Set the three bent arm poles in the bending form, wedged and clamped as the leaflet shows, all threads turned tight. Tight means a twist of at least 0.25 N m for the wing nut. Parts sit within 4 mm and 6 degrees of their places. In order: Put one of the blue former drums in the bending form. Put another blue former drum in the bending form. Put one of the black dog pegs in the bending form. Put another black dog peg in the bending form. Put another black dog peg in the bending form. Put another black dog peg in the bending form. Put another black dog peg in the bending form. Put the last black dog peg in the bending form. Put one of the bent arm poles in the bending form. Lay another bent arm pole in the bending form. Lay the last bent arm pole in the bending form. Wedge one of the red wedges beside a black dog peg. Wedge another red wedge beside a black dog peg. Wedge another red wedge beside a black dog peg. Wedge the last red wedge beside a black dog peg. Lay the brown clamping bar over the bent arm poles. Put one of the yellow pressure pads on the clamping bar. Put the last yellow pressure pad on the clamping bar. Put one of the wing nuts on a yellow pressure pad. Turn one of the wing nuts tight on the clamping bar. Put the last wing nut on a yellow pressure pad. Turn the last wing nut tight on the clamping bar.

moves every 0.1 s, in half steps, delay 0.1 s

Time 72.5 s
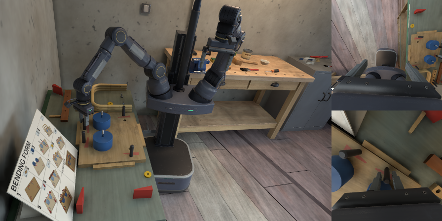C532 R417698499500600499418500558030e449585547 L570587490500600500400500491110e603561553

hold
R501480501
R501456504500500500503
R498422510e517464531
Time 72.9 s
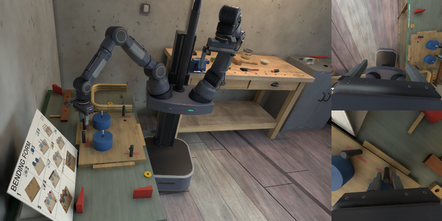C532 R417695499500600499418500558030e449584547 L570587490500600500400500491110e603561553

R494396523e525452546
R482392551e529448558
R471406579
R459440604
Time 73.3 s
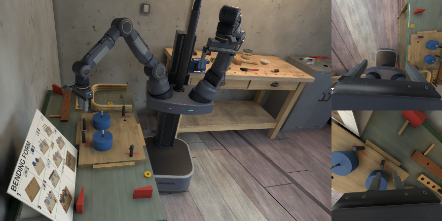C532 R415675506500600499418500558033e454574557 L570587490500600500400500491110e603561553

R453468621
R455492625
R453500627
R450502629
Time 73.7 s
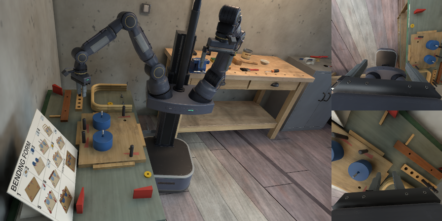C532 R405670531500600499418501558033e459568568 L570587490500600500400500491110e603561553

R452504625503500500500
R450504629
R452504625
R452504628
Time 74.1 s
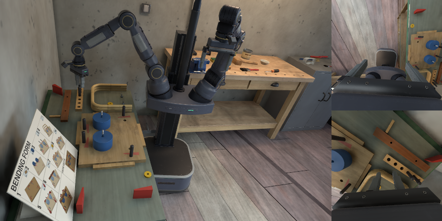C532 R393671561500600500418500558033e457568574 L570587490500600500400500491110e603561553

R453508624
R458526611
R466546589e456536529
R479560556
